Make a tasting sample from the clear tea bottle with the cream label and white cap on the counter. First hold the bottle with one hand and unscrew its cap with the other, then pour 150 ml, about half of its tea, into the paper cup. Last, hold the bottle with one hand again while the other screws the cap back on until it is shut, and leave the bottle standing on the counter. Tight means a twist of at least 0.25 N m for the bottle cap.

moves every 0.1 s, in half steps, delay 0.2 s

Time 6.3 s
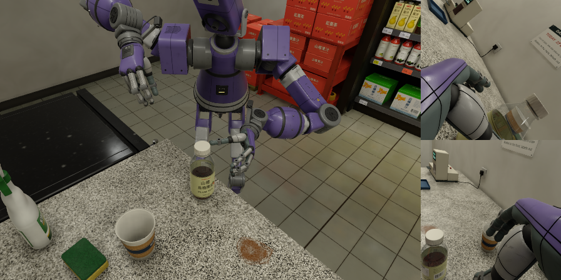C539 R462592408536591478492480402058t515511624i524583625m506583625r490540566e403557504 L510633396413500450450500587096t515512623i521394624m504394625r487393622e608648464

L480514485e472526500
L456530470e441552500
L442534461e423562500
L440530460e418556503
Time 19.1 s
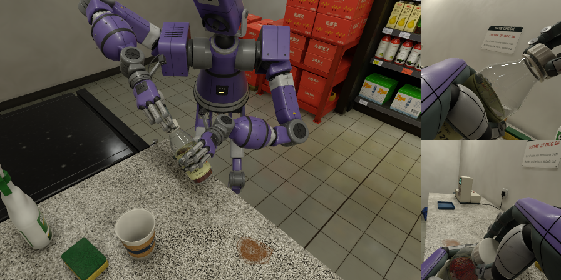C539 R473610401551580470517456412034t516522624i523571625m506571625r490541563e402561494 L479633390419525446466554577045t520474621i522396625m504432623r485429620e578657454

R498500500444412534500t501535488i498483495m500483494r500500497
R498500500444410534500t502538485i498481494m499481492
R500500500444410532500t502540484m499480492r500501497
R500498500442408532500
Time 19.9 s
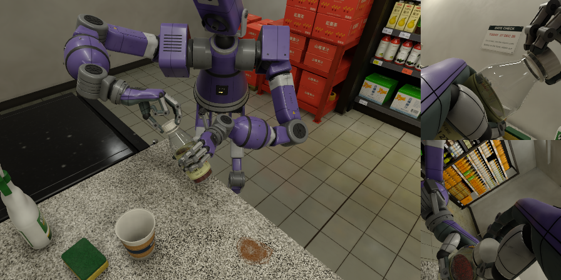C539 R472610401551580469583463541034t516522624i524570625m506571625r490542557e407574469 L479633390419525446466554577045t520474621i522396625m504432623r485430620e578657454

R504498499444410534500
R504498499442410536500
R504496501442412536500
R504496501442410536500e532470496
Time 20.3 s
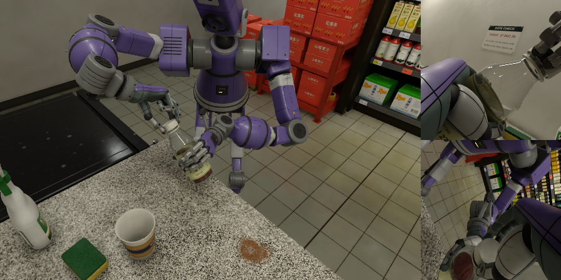C539 R472610401552580470538510592034t516522624i524570625m506571625r490543556e420568460 L479633390419525446466554577045t520474621i522396625m504432623r485430620e578657454

R502496502444410536500
R502496502444410534500
R500494502442408534500
R498494502444416532500
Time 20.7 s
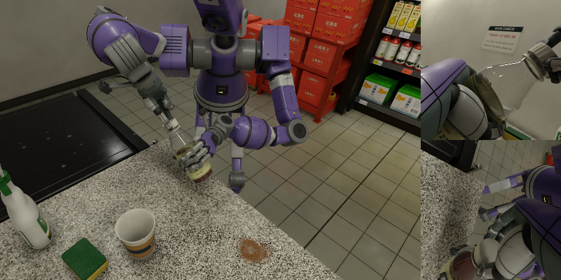C539 R472610401551580470467551580034t516522624i523570625m506571625r490543556e424561461 L479633390419525447466554577045t520474621i522396625m504432623r485429620e578657454

R498494502457434526500e478490529
R500496502472456518500
R500498500487478508500
Rt502536486i498482494m500481493
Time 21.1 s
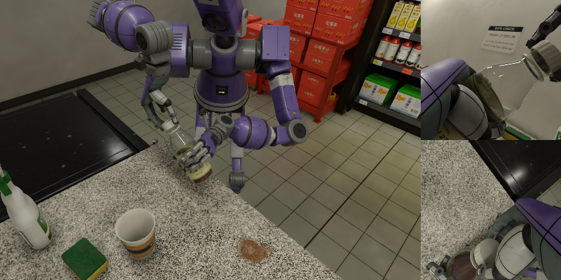C539 R472609402551580470424559527034t515522624i524570625m506571625r490543556e420558467 L479633390419525447466554577045t520474621i522396625m504432623r486430620e578657454

Rt501533489i498484496m500483494
R502500502t501528491i499486496m500485495
R500498502500500500500
R497492504
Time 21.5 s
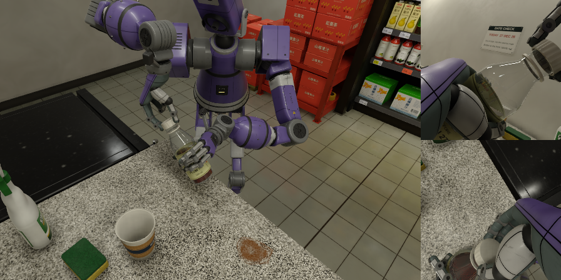C539 R472609401551580470421558520034t514522624i524570625m506572626r490543556e420558468 L479633390419525447466554577045t520474621i522396625m504432623r486429620e578657454

R489484508
R483476510
R481470511 L500498498
R481470511t504529491 L500500486497498490500
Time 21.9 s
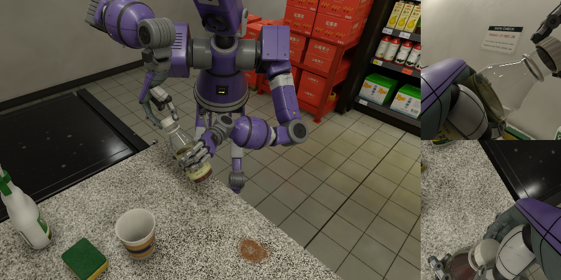C539 R470606403551580470421558520034t513522624i525570625m507572626r490543556e419558470 L479633390419525447466554577045t520474621i522396625m504432623r486430620e578657454

R483474510 L500502470492494483500
R489482508 L503502445487490480500e491476477
R493488505 L504500425487488480500e484470472
Rt505529491 L505498415492486483500e476470471
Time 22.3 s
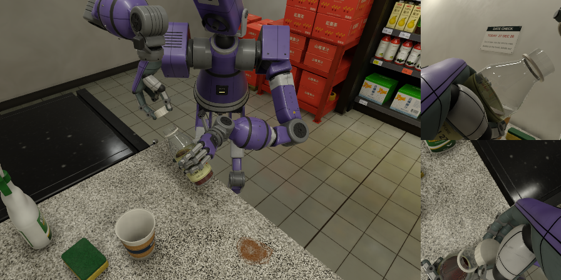C539 R466600405551580470421558520034t513522624i525570625m507572626r490543556e417557473 L479634385423529443468560573045t520474621i522396625m504432623r486430620e577654451

L504500413492486485500e470472472
L506498412492486485500e468472472
L506498412494484485500e462470475
L506498412496484484500e456468476
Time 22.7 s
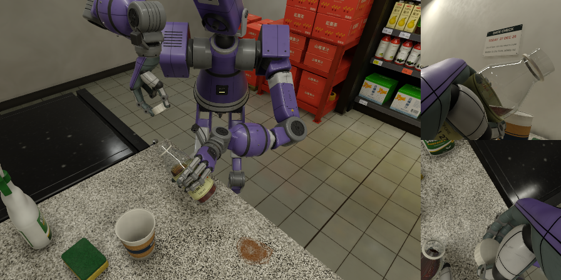C539 R466599405551580470421558520034t515522624i525570625m507572626r490543556e417557473 L480634366433533433469569565045t520474621i522396625m504432623r486430620e571648445

L506496410494486485500e450464474
L504498413494486483500e446460477
L504496413495484480500e437454478
L504496421495486478500e435450480
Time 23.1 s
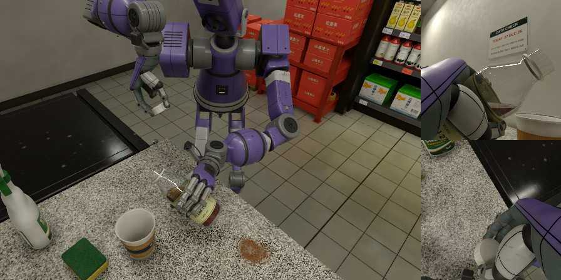C539 R466599405551580470421558520034t515522624i525570625m507572626r490543556e417556473 L482634346445537425471575559045t520474621i522396625m504432623r486430620e560641440

L503494433493488475500e437444482
L501494462495492474500e466454486
L500492486495498476500e492468489
Rt505529491i497486496 L502494498498500482500e507480493
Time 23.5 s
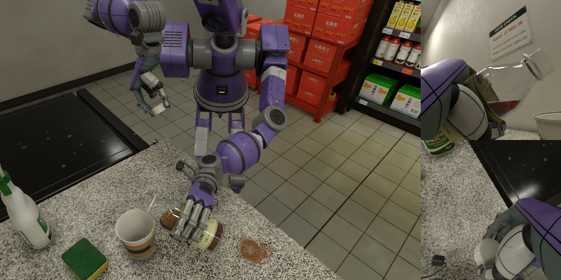C539 R466599405551580470421558520034t515522624i525570625m507572626r490543556e417557473 L483633330459541419479582552045t520474621i522396625m504432623r486430620e548630436

L502494500498500488500
L500500500499500492500
hold
hold
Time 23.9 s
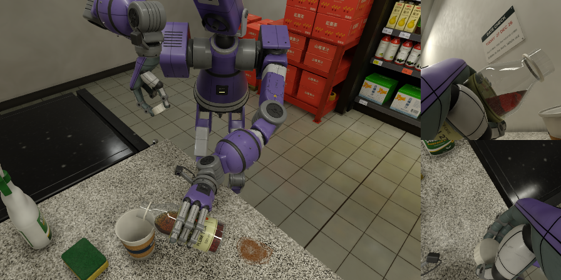C539 R466599405551580470421558520034t517521624i524570625m507571625r490543556e417556473 L484633329464544418488586550045t520474621i522396625m504432623r486430620e549627435

hold
hold
Rt501529491
L500498502
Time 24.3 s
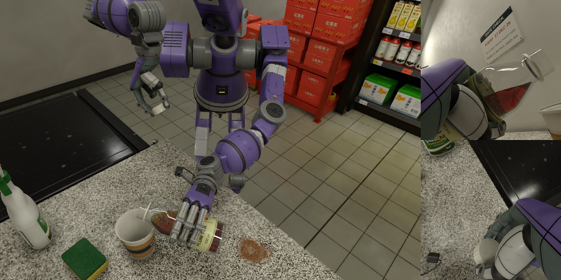C539 R466599405551580470421558520034t517521624i523570625m507571625r490543556e417556473 L484633329464544418489586550045t520474621i522396625m504432623r486430620e549627435

hold
hold
hold
hold
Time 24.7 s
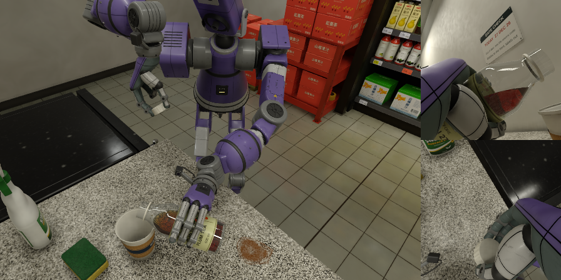C539 R466599405551580470421558520034t516521624i523570625m507571625r490543556e417556473 L484633329464544418489586550045t520474621i522396625m504432623r486430620e549627435

hold
hold
hold
hold
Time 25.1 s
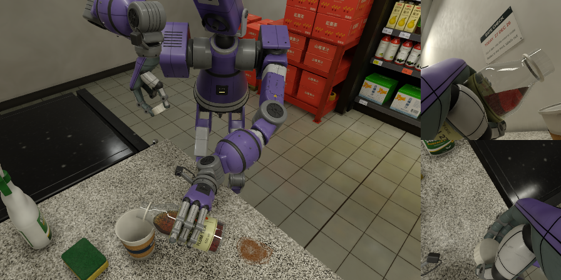C539 R466599405551580470421558520034t516521624i523570625m507571625r490543556e417556473 L484633329464544418489586550045t520474621i522396625m504432623r486430620e549627435

hold
hold
L500496500499500492500
L500492500498500484500
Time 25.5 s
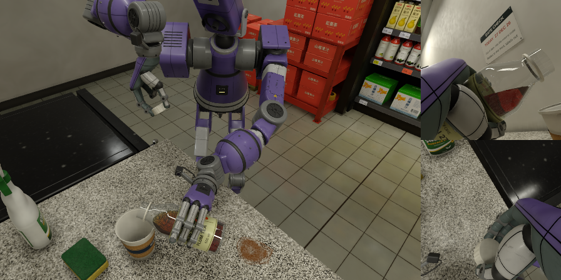C539 R466599405551580470421558520034t516521624i523570625m507571625r490543556e417556473 L484633329464544418489586550045t520474621i522396625m504432623r486430620e549627435

Rt501529491i499486497 L500490500498500482500
L500492500498500484500
L502492500496500486500
L502494500496500488500
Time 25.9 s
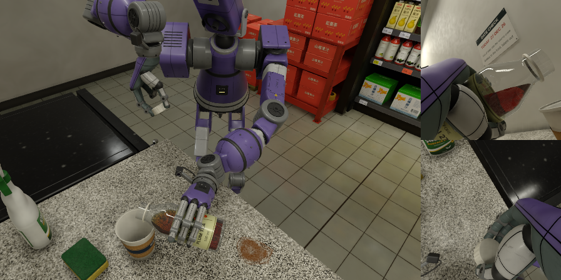C539 R466599405551580470421558520034t516521624i524570625m507571626r490543556e417556473 L484632329468546417497587549045t520474621i522396625m504432623r486430620e550626434

L502494500499500490500
L500494500499500492500e503488496
L500496500499500494500
L500496502499500494500
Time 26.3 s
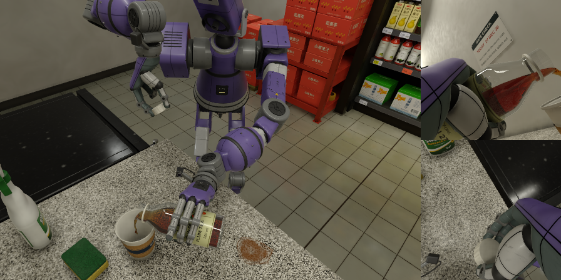C539 R466599405551580470421558520034t515521624i524570625m507571626r490543556e417557473 L484631329472546416504588547045t520474621i522396625m504432623r486430620e551624434

L500496502499500494500
hold
L498498500501500496500
L498498500501500494500
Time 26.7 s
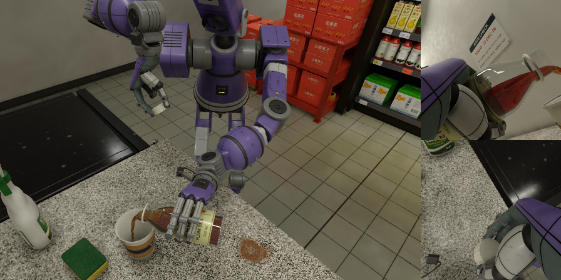C539 R466599405551580470421558520034t515521624i524570625m507571626r490543556e417557473 L484630329474546415508588546045t520474621i522396625m504432623r486430620e552624434

L500496500
L500496500500500498500
L500496500499500496500
hold
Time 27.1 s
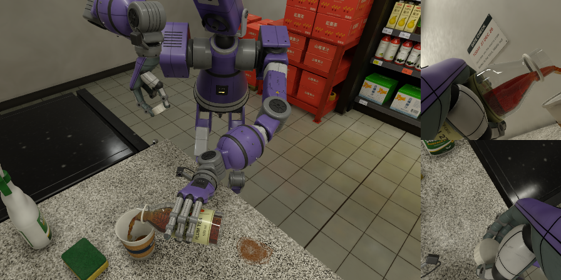C539 R466599405551580470421558520034t515521624i524570625m507571626r490543556e417557473 L484630329476547415510588546045t520474621i522396625m504432623r486430620e552623433

L500498502500500498500
hold
hold
hold
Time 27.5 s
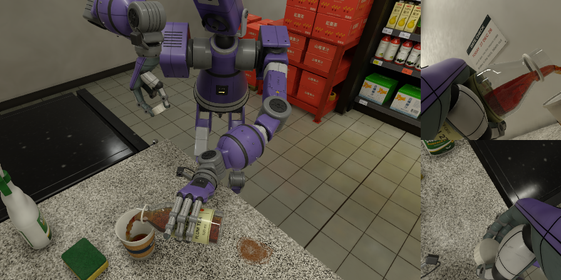C539 R466599405551580470421558520034t515521624i524570625m507571626r490543556e417557473 L484629329476547415512588546045t520474621i522396625m504432623r486430620e552623433

hold
hold
hold
hold
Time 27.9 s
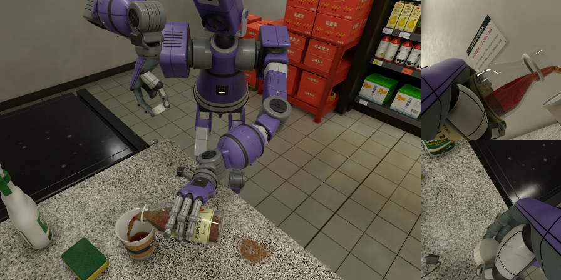C539 R466599405551580470421558520034t515521624i524570625m507571626r490543556e417557473 L484630329476547415512588546045t520474621i522396625m504432623r486430620e552623433

hold
hold
hold
hold
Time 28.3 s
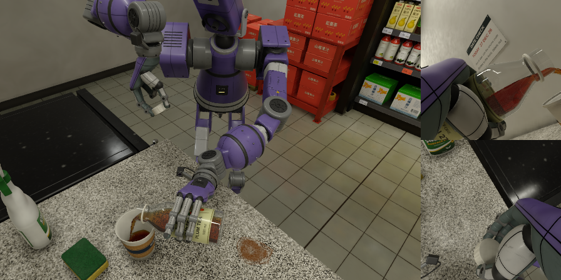C539 R466599405551580470421558520034t515521624i524570625m507571626r490543556e417557473 L484630329476547415512588546045t520474621i522396625m504432623r486430620e552623433

hold
hold
hold
hold
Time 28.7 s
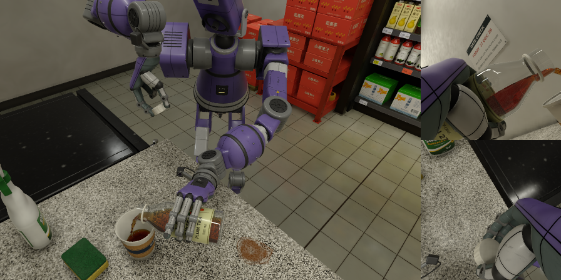C539 R466599405551580470421558520034t515521624i524570625m507571626r490543556e417557473 L484630329476547415512588546045t520474621i522396625m504432623r486430620e552623433

hold
hold
hold
L500500500500500502500
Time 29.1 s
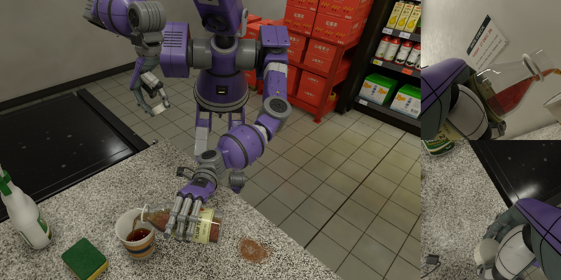C539 R466599405551580470421558520034t515521624i524570625m507571626r490543556e417557473 L484629329476547415512588546045t520474621i522396625m504432623r486430620e552623433

L500504500502500514500
L500512500505500526500
L498516500508500533500
L498514500509500535500
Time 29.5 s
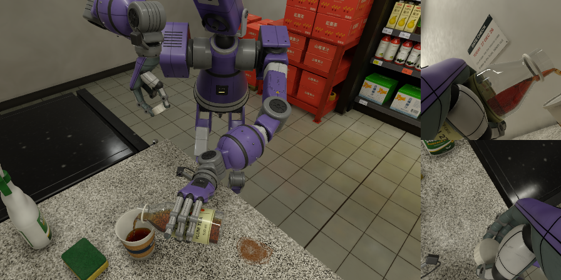C539 R466599405551580470421558520034t515521624i524570625m507571626r490543556e417557473 L484630329473546416506588547045t520474621i522396625m504432623r486430620e551625434

L500510502507500535500e492504503
L499508510507500535500e504502499
L499506540508506533500e540522499
L498506573508512529500e573538506
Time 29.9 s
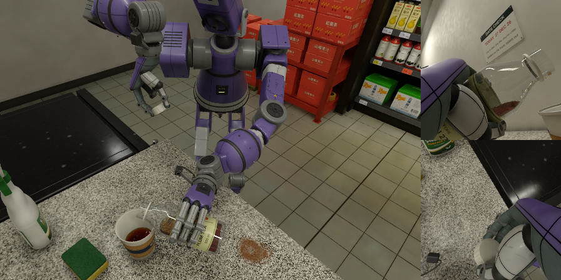C539 R466599405551580470421558520034t515521624i524570625m507571626r490543556e417556473 L483633329461542418482584552045t520474621i522396625m504432623r486430620e550627435

L498500593507514523500e580538511
L497500599507516519500e573534514
L495502602506518517500e563540520
L493500600506516515500e552540523
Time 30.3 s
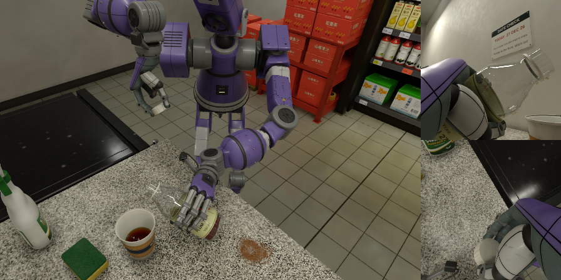C539 R466599405551580470421558520034t515521624i524570625m507571626r490543556e417556473 L482634346446537425470575559045t520474621i522396625m504432623r486430620e566635437

L493498602506516515500e548534524
R500500500 L495498602508518515500e544528524
R504506497 L495498600508518515500e538526525
R507514495 L494498592508516515500e529524522
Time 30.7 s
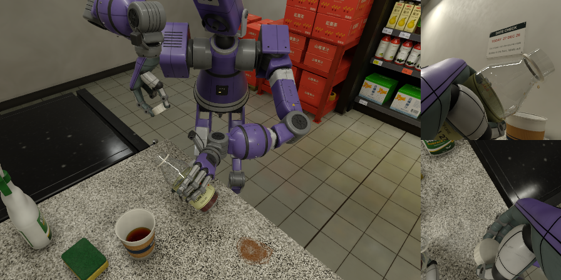C539 R466599405552580470421558520034t515521624i524570625m507571626r490543556e417557473 L481634368432533434468568566045t520474621i522396625m504432623r486430620e577643442

R513520492 L494498577510514517500e521522521
R515522492 L496496557510510517500e512520517
R515522492 L499498534508506513500e508514511
R511518492 L500500516505504509500
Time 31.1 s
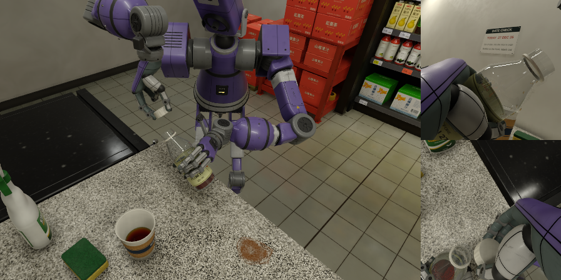C539 R468602404551580470421558520034t515521624i524570625m507571626r490543556e418557471 L479633387422528444467558574045t520474621i522396625m504432623r486430620e581648447

R506510497t503529492i497486496
R502504500
hold
hold
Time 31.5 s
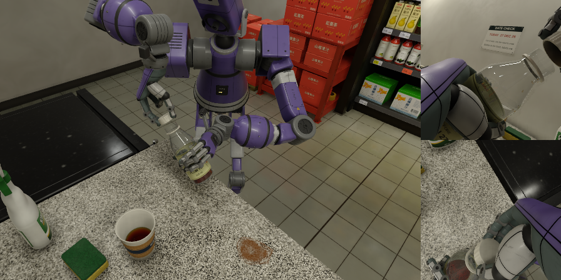C539 R470606403551580470421558520034t515521624i523570625m507571625r490543556e419558470 L479633390419525447466554577045t520474621i522396625m504432623r486430620e582649448

hold
hold
hold
hold
